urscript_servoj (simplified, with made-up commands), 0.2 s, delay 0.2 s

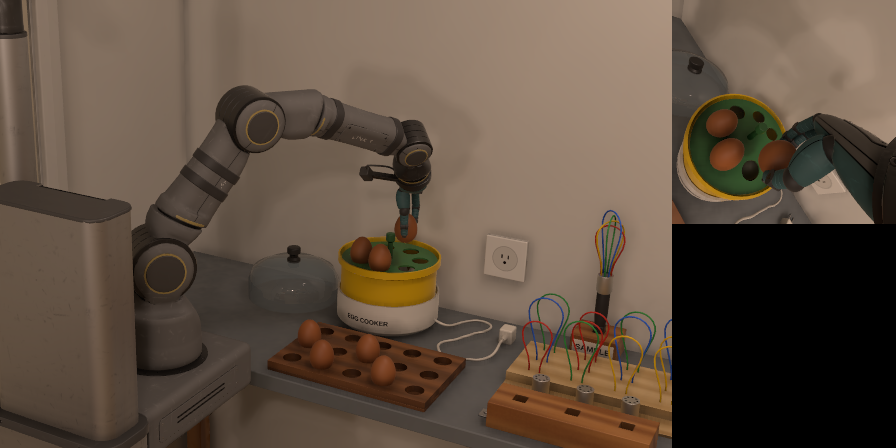R joints 41 27 10 83 30 49 -65, 535 -211 1052, -1 0 -100, 96 26 0, 35, tips 13 15 104, 18 64 105, 3 62 105. Torso joints 576. Base. Camera -1160 -934 1701, 84 43 -33, 47 -88 3
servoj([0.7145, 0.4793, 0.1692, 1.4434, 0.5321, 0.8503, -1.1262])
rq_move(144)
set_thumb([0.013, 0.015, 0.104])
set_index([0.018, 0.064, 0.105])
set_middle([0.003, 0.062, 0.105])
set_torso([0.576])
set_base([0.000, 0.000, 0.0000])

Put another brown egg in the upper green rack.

servoj([0.7178, 0.5070, 0.1736, 1.4464, 0.5424, 0.8141, -1.1500])
rq_move(191)
set_thumb([0.014, 0.025, 0.103])
set_index([0.017, 0.057, 0.104])
set_middle([0.003, 0.059, 0.104])
set_base([0.000, 0.000, 0.0001])
